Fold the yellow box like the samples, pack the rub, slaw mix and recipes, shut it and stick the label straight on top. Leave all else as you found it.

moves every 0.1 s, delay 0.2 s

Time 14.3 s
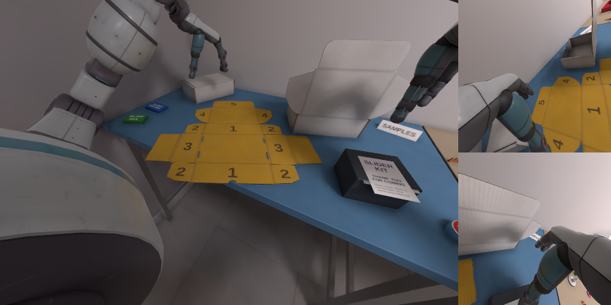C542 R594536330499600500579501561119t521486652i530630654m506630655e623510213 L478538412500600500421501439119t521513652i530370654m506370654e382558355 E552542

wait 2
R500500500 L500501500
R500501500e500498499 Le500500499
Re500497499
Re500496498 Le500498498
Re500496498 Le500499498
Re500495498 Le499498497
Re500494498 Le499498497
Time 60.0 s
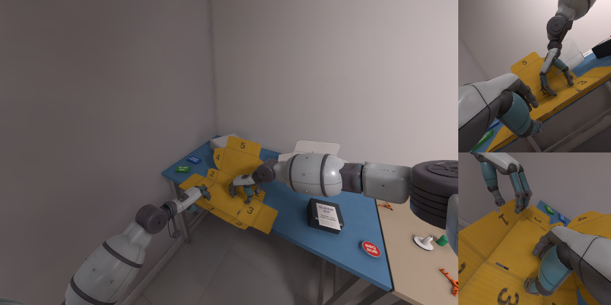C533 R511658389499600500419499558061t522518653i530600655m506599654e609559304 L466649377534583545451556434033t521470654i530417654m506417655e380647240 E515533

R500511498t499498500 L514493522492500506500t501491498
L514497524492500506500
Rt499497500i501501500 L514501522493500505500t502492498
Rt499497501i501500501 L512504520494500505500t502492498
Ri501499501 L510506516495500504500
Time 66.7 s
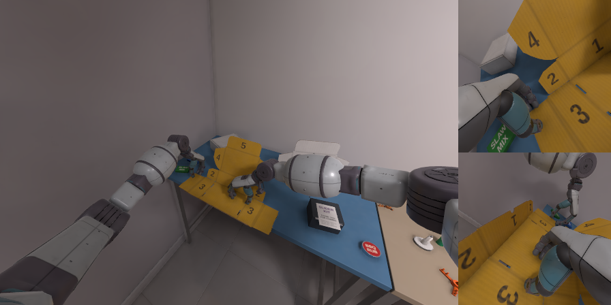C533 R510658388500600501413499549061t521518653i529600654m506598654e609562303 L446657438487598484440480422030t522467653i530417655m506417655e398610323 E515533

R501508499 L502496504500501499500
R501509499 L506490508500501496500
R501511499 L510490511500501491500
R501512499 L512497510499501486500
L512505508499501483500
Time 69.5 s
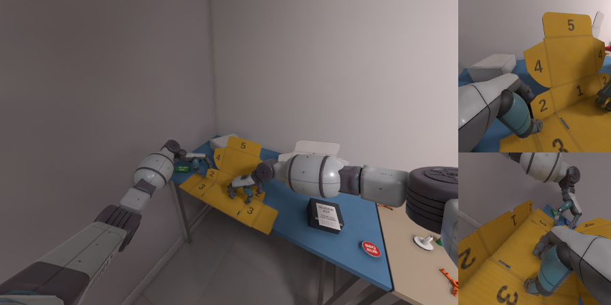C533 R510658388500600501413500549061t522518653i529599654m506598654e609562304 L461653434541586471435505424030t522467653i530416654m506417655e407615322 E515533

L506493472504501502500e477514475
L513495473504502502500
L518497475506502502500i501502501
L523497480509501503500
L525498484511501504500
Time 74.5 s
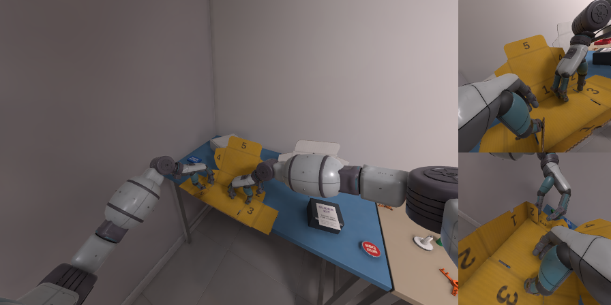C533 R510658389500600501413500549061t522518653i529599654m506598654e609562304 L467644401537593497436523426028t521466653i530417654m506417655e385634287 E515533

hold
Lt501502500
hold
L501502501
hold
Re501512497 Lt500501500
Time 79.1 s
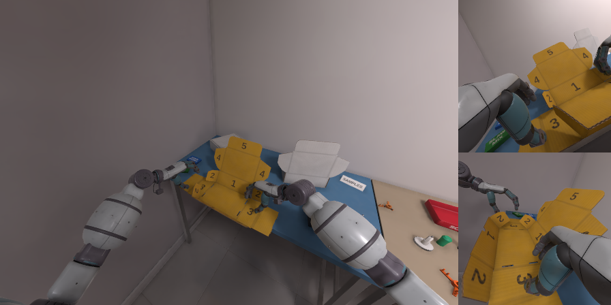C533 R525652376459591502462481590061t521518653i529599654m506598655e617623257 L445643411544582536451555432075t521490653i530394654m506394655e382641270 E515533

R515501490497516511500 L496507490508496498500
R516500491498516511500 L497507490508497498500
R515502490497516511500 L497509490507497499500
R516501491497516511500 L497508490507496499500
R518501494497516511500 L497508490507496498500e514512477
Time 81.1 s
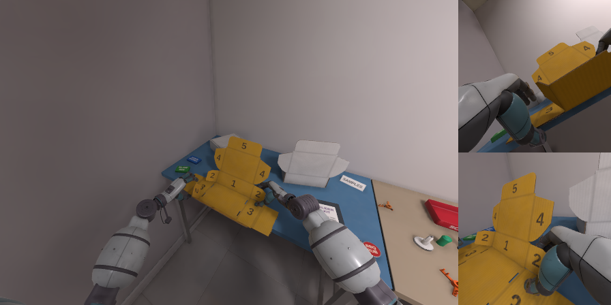C533 R533656389435572523519486597061t521518653i529599654m506599655e605639245 L445657408542564564466577446076t521490653i530394654m506394655e399655248 E515533

R500509499t499499500 L505501508
Rt497498500 L504501506
Rt495497500
Rt493497500
Rt493496500
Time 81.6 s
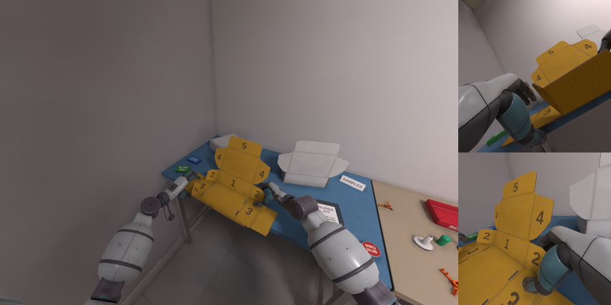C533 R533657389435572523519486597059t526519653i529599654m506599655e605639245 L447657411542564564465577446076t521490653i530394654m506394655e401655253 E515533

Rt492496500 Lt500499500
Rt491495500
Rt490495500 L500499501
R499507500t490494500 L499498501
Rt489494500 L499498501
Rt489494500
Rt488494500
Rt488493499
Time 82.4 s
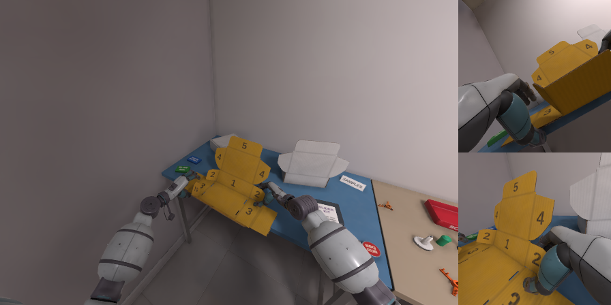C533 R533657389435572523519487597060t524519653i529599654m506599655e605639245 L447657411542564565466577446076t521490653i530394654m506394655e400655253 E515533

R500508500t487493499 Lt500499501
Rt487492499 L500498504
L500493509500502500500
Rt486492499 L498487513500503500500
L494483513500501500500
Rt486492499 L489479512t500499499
Rt486492499 L487471512500498500500
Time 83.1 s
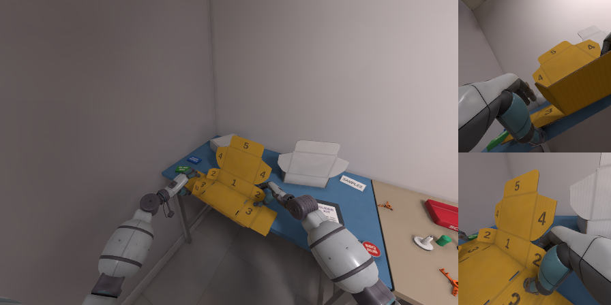C533 R532657389434572523519487597060t523519653i529599654m506599655e605639245 L447654414543564564464577447076t521490654i530394654m506394655e400654256 E515533

Rt485492499 L487465511500498500500
Ri501500501 L491462508500498501500
Rt485491499 L498461503500498500500t500497500
Rt485491498 L508462496500497500500e500499503
Rt485491498 L518467489500497500500e511506498
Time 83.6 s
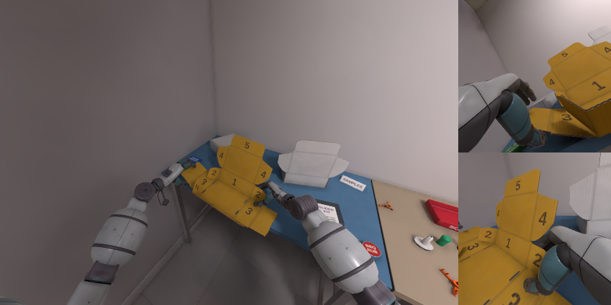C533 R533657389434572523520487597060t523518653i530599655m506599655e605639245 L441640419541564565466577446077t521491653i530394654m506394655e393649262 E515533

L526471484500497500500t501497500e520511495
Rt484491498 L528478482500497499500e529515492
Ri500500499 L528486482500495497500e541519487
L522495487499491495500e553522484
Rt484490498 L513503494499487491500e561521482
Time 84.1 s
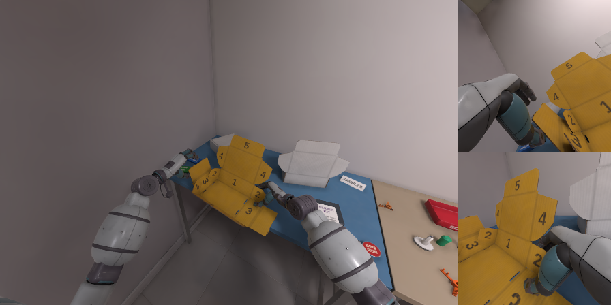C533 R532657389434572523520487597061t522518653i530599655m506599655e604639245 L449624413538564567468577444075t521489653i530394654m506394655e399652261 E515533

L504510500498485488500t502499501e556517481
L499515503498484487500e549512482
L498516505497489488500e531507489
L500519505495501490500e493500498
Rt485491499 L500518505493511493500t501501500e454490508
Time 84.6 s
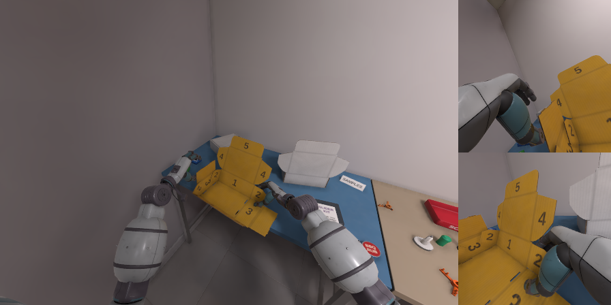C533 R532657390434572523520487597062t521517653i530598654m506599655e604639245 L454624410534561572489578439074t521488653i530394654m506394655e424661253 E515533

Ri499501501 L499517505493517496500t501502500e429481514
L500514504494519497500
Rt485492499 L502515504494520497500t501503500
Ri500499500 L502514503493520497500e443470525
L501513503493520498500t501503499e463475526
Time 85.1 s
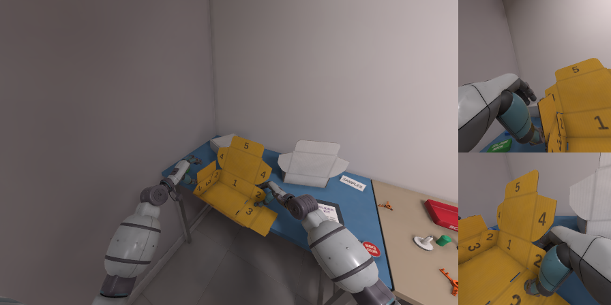C533 R533657390434572523520487597063t521516653i529599655m506599655e605639245 L455632411551562560491573432073t522488654i530394654m506394655e404655257 E515533

Rt486492498i501499499 L499513500491519498500
L496511496489517499500t501503499
L492512491487515500500
L489511487485514501500t501502500
Rt487494498 L490510487486511501500
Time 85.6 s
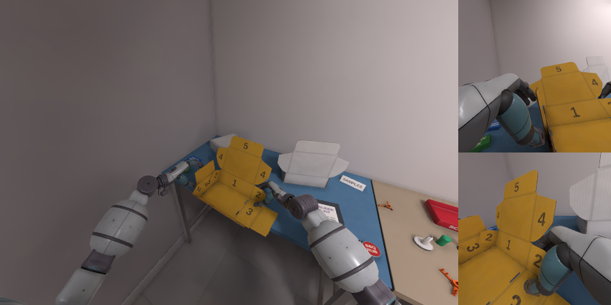C533 R533656390434572523520487597062t521516653i530598654m506599655e605639245 L456639410568566531470564429076t521490653i530394654m506394655e386644268 E515533

L494505493t500499501
Li500501501
Rt488495499 L501501501
Lt499499500i500502500
hold
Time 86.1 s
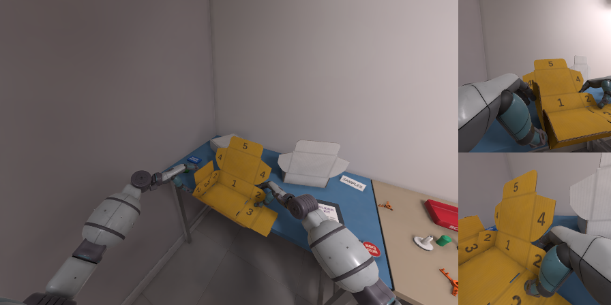C533 R533657389434572522519487597063t520516653i530598654m506599655e605639246 L452642404570570510459551424077t522491653i530393655m506394655e379638272 E515533

Rt488495499
L501502501
Rt488496500 L502503501
hold
Rt489496499
Rt489496499
hold
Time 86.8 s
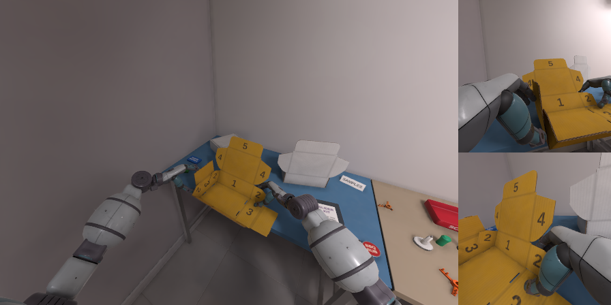C533 R533656389434572522519487597062t521516654i530598654m506599655e605639246 L452643404570570510459551424075t521490653i530395655m506394655e379638272 E515533

Rt490496499 L500501500
L497502493499500500500
L493504484498499499500
Rt490497499 L492505478499496498500i500500501
L494506477499492498500
L499504482500487498500
Rt491497499 L504502487500483498500i500501500
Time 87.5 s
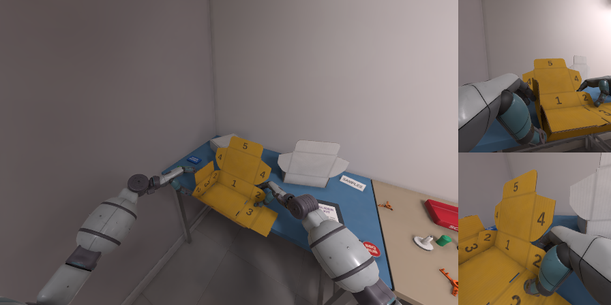C533 R533657389434572522519488597062t521516653i530598654m506599655e605639245 L450644399571570511462551423076t521490653i530394655m506394655e377639266 E515533

R498509500503497498500 L507501491501481499500i501501499
R497508500505494496500 L508500492501480499500
R497507501507493495500 L509498498502485499500
R497507500507493496500t491497500 L510496505501492499500
R496507501507492496500t490497500i500501501e512490503 L510495512
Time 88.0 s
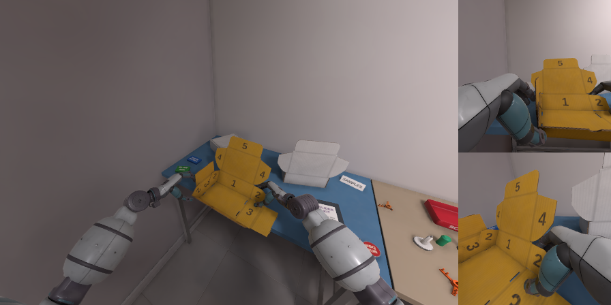C533 R532656389435573521515485598062t522517653i530598654m506599655e607638246 L451644393567568531486552415075t521490653i530394655m506394655e378644248 E515533

R496507502506492495500 L509497514t501499500
R497508501504494496500 L506500510500501500500
hold
hold
Lt501499500
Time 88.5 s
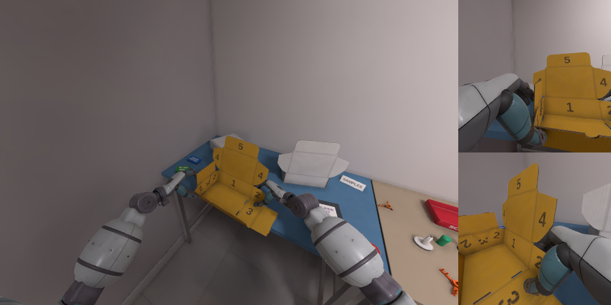C533 R531656389436574521504477597061t522517653i530599655m506599655e611633249 L455642396565567536493553415076t521491653i530394654m506394655e384647250 E515533

hold
R499509500502498499500i500500499 L501500504501500500500t501499500
R498508500504495498500t491495499 L504497507504499500500i500501500
R497508500505493498500 L506495510507499499500
R497508500506492498500t491494499 L507494511508499499500t501498500
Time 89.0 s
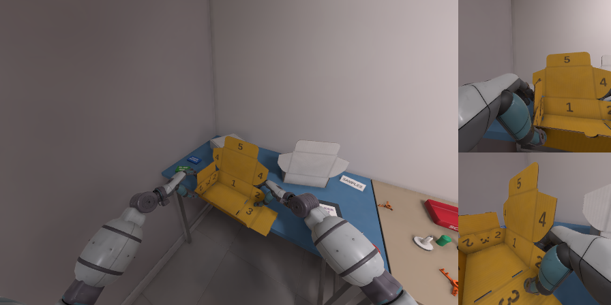C533 R531655389436575520502476597060t522519653i530599655m506599655e612632249 L455642396565567536492553416076t521490653i530394654m506394655e384647250 E515533

R497508500506491498500 L505496510506499499500
R497507499506491498500t491493499 L504498507
R497507499506491498500
R497507499506491498500i501499501 L501501501501500500500i500500501
R498507500505493498500t490492500e502495505
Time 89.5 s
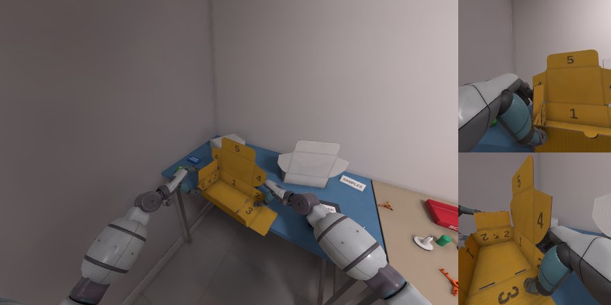C533 R529655389436575517490470595060t523519653i529599654m506599655e616627252 L457639401565562543494561421075t521490653i530395654m506394655e386648252 E515533

R498508500503496499500
hold
Ri501499500
hold
Li500498499m500501500
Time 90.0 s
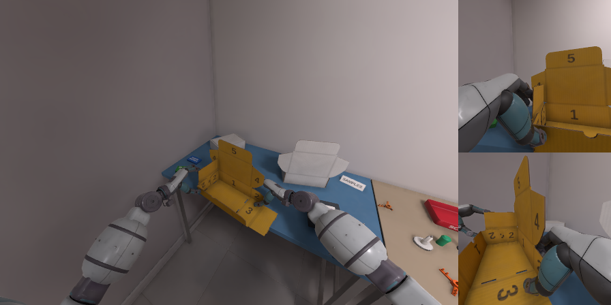C533 R529655389436575515480465592061t523518653i529599655m506599655e617625255 L457639401565562544494562422075t521490653i530394655m506394655e386648252 E515533

R499509499t488493500 L501502502501500500500t500499500i500502499m500505500
R499510499i501498500 L501503504503499499500i500503500
R499511499 L501503505504499499500i500505500m500505500
Ri501498499 L501504505505499499500i500505500
Rt488492499 L501503505505499500500t500495500i500502500
L501505504505499500500t500493500i500502500
Rt487491500i501497500 Lt500492500i500503500m500502499
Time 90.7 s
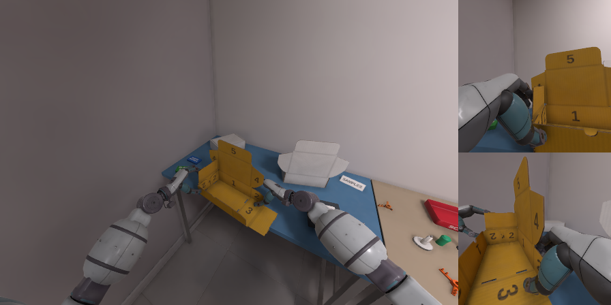C533 R529655389436575515480465592060t524519653i530600655m506599655e617625255 L458639402566559547496566425071t522490653i529398655m506400655e386648252 E515533

Rt487491500 Lt500493500
Rt487490499i501496500 Lt499493500i501504500m500503500
hold
Lt500494500i500504500m500502500
Rt486490499i501496500 Lt500494500i500504500m500502500
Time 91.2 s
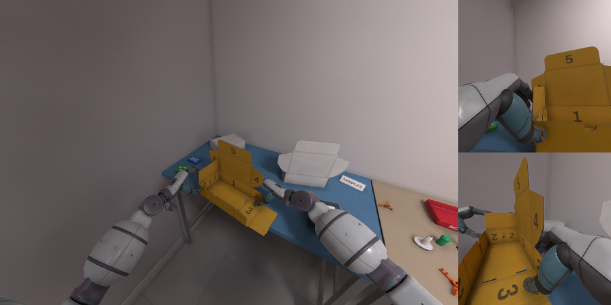C533 R529655389436575514480466592060t524519654i530600654m506599655e617624255 L458640403565556550496569428063t522485653i529400655m506403654e385648251 E515533

Rt486490499 L501501502i500504500m500502500
Ri501496500 Lt500494500i500504500m500503500
Rt486489499
Ri501496500 Lm500502500
Lt500498499
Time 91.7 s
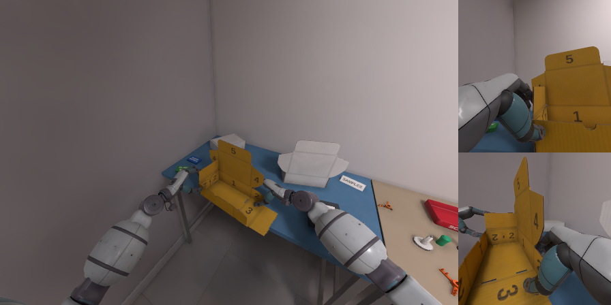C533 R529655389436575515480465592061t523518653i530599654m506599655e617625255 L458640403565556551496569428057t522481653i530403655m506406654e385648251 E515533

Lt499499499i500501499e502501501
Rt485489498i501496500 L502501502502506501500m500499500e500499506
L503501502503512502500e501499512
L503500502504517503500t500500501i501500500
L503501501504519503500
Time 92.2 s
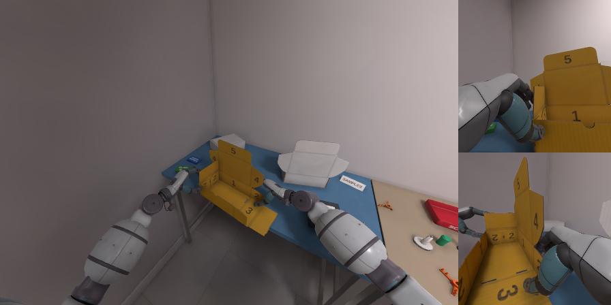C533 R529655389436575515481465592061t523518653i530599655m506599655e617625255 L458640403567556548492570429054t521480653i529404654m506407654e385648252 E515533

L504500501505520503500
L506502501504520504500
Rt485490499 L507503501504520505500
L507504501503520507500
Ri501498500 L508505501503519510500t500500499
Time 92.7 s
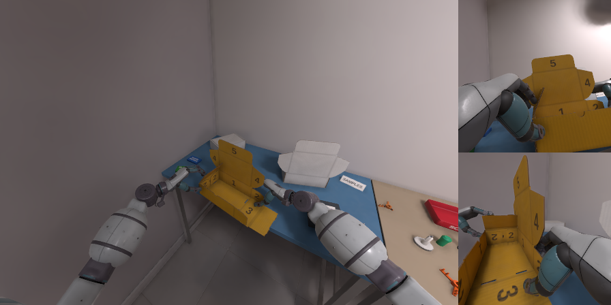C533 R529654389436575515481465592061t523517653i530598655m506599655e618625255 L460640402576557530467574441055t521481654i529403654m506407654e387646262 E515533

L508505500503517513500
Rt485490499 L509506499504515515500
R499511498 L509507498505513516500
L509507498507510517500
L508510498508506518500
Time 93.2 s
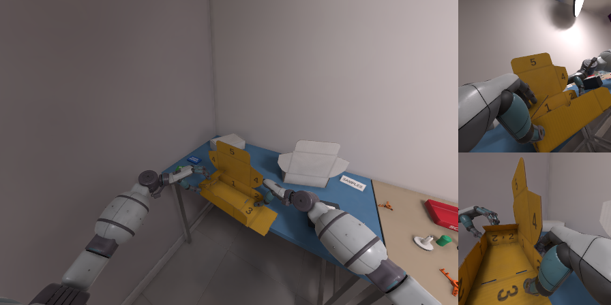C533 R529654389436575515480465592061t523518653i530598655m506599655e618625255 L463642401570570513439568460056t521481653i530403654m506407654e384639277 E515533

Rt485490499 L508509497508503518500
L507508497506499518500
L506506497501497519500
L504502498496495519500
L503498500492496519500t500501500i500498500m500497500
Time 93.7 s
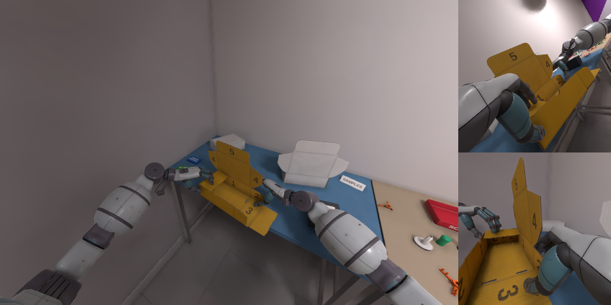C533 R529654389436575515480465592061t523518653i530599655m506599655e617625255 L465645399548586519419551471056t522481653i530404654m506405654e378632283 E515533

L502496500490496518500t500502500i500497500m500495500
L501496502490500518500
Rt484489499i500497500 L500498504492505516500m500497501
L500501507494511513500
L498504508496516508500
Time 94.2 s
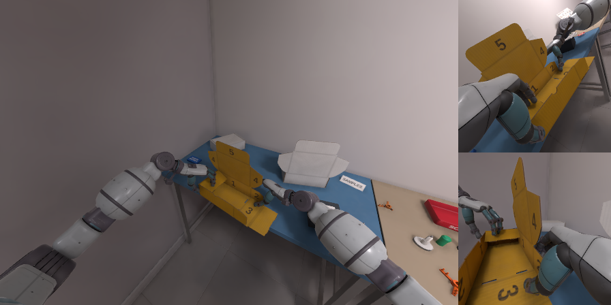C533 R529654389436575515480465592060t523518653i530599655m506599655e617625255 L465644398518598509409520463062t521483653i530401654m506399654e372620293 E515533

Ri500497499 L498505510497519505500m500500501
Rt485488498 L497506510498521503500m500501501
L499505509499516502500
Ri501497500
Lm500501500
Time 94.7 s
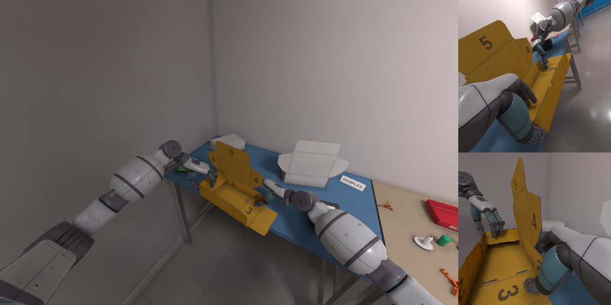C533 R529654389436575515480465592060t522518653i529599654m506599655e618625255 L463645401508600501401508491062t521483653i530401654m506399655e379614306 E515533

Rt485488498
Lm499502499
hold
Rt486488499 L501502503500503500500t500497501i500503501m500501500
L502503506500510501500t500494500i500506500
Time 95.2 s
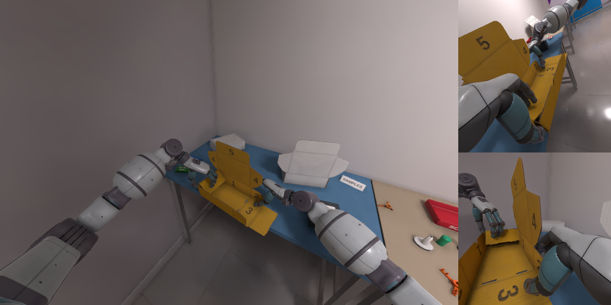C533 R528654389436575515480465592061t522518653i530598654m506599655e617625255 L463645401507600501400507494062t521483653i530401654m506399655e380613308 E515533

L504505510500516502500t500496500i500509500
L506507511499519502500t500501500i500510500
L506508511499519502500i500511500
L506508509500519502500t500495500i500501500m500502500
L505509509500519502500
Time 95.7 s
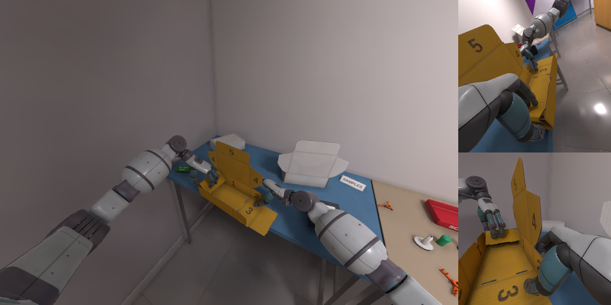C533 R529654389436575515480465592061t522518653i530598654m506599655e618625255 L464646404506600500401506513054t522480653i530411655m506400655e386611314 E515533

L506510507500519501500
Ri501498501 L507512507499519501500t500495499i499501499m500504499
L508513505500518501500t500495499i499503499m500504499
Rt487488499 L507514504501516502500
Ri501498500 L505515503504510506500i500502500m500502500
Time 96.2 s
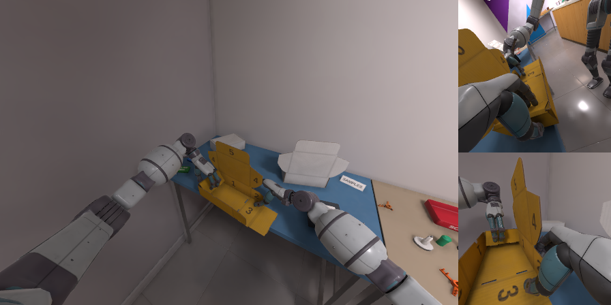C533 R529654389436575515480465592061t522518653i530598655m506599655e617625255 L467650407504600498412505548045t522474653i530413654m506404654e398607324 E515533

L504516502506505510500t500496499i500502500
L501513503509501513500t500495499i500503500m500502500
L499509504509500512500t500494500i500504500m500502500
Ri501499499 L499505504506500508500t500493500i500504500m500503500
Lt500494500i500504500
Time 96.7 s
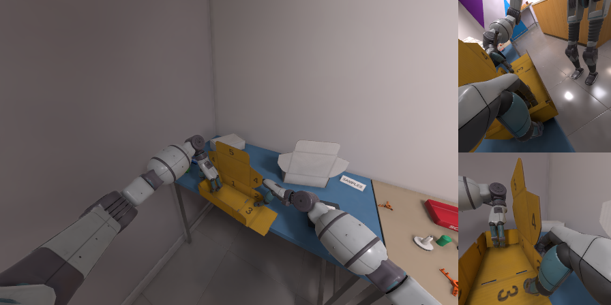C533 R529654389435575515481465592061t523518653i530598655m506599655e617625255 L468656408493600505419491558041t522472652i530415654m506407654e404606327 E515533

Ri500499499 Li500505499m500503500
Lt500494499i500507499m500504500
Lt500493499i500507499
Lt500492498i500507499m500503500
Lt500490498i500507499m500503500
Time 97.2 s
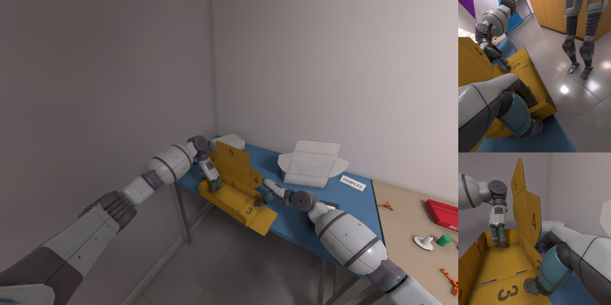C533 R529654389436575515480465592061t523518653i530599654m506599655e617625255 L468657409486598511420482558030t522466652i530419654m506412654e403605327 E515533

Lt500489497i500507498m500504499
Lt501488497i500507498
Ri501498501 Lt501487497i500507498m500503499
Lt501487497
Lm500502500
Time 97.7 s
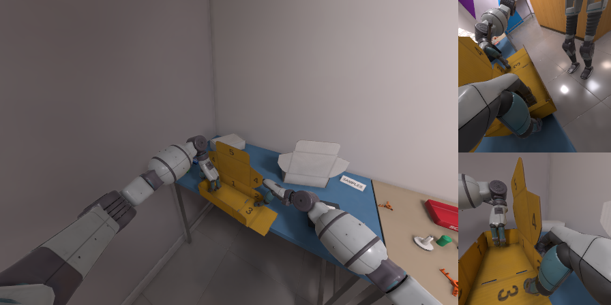C533 R529654389436575515480465592061t522518653i530599654m506599655e618625255 L467657409486598511420482557022t522463652i530425653m506417653e403605327 E515533

Lt500491498i500503500
Li500502500m499500501
Ri500499500 L502502501t501483495i500507498m500502500
L501501501t501482494
L500501502t501480494i499509497m500504499
L501500502t501481494i499510497m500504499
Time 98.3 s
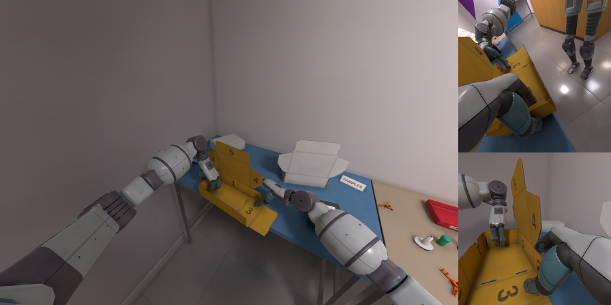C533 R529654389436575515480465592061t522518653i530598655m506599655e618625255 L467657410486598511420482557018t522462652i530427653m506419653e403605327 E515533

Ri501499499 L501499502t501481494i499511496
L501499501t501481494i500511496m500503499
L501500501t501481494i500510497m500503500
Rt488488498 L501500501t501480493i500511496m500503499
Lt501479492i500513495m500503499
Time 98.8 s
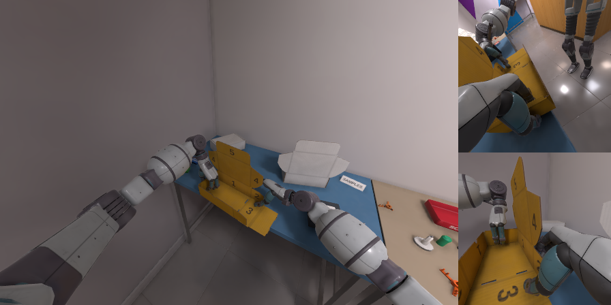C533 R529654389436575515480465592061t522517653i530598654m506599655e618625255 L466656410486598511420482557008t523455651i529431652m506424652e403605328 E515533

L502500500t501478492i500515495m500503500
Rt488489499i500500501 Lt501477491i500516494
Lt502475490i499517493m500504499
Rt488490500 Lt502474490i499518493m500505499
Rt488491500 Lt502473489m500504498
